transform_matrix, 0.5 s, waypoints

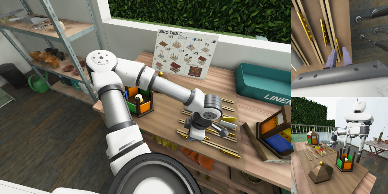R 501 -150 53, 0 0 -100, -99 16 0, 20. Base. Camera 247 14 577, 65 12 -75, 18 -98 0
matrix: -0.158 -0.987 -0.003 0.501 -0.987 0.158 -0.003 -0.150 0.004 0.003 -1.000 0.053; gripper: 0.020
base: 0.000 0.000 0.000

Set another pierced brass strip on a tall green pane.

matrix: -0.159 -0.987 0.004 0.501 -0.987 0.159 -0.001 -0.149 0.000 -0.004 -1.000 0.038
